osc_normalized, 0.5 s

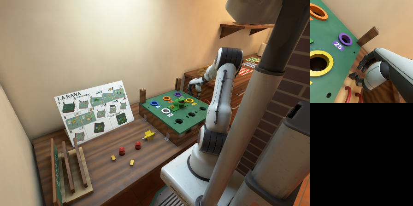R 520 -491 95, 1 -21 -98, 100 -2 1, 32, tips 21 41 176, 34 95 178, 9 94 178, -14 57 93, -30 55 84. Base. Camera -142 527 705, 64 -56 -52, -63 -77 5

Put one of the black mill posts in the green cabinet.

[-0.002, -0.002, -0.189, 0.000, 0.000, 0.000, 0.53, -0.004, -0.028, 0.004, -0.003, -0.009, 0.004, -0.006, 0.006, 0.005, -0.001, 0.000, 0.005, 0.001, -0.001, 0.000, 0.000, 0.000, 0.000]
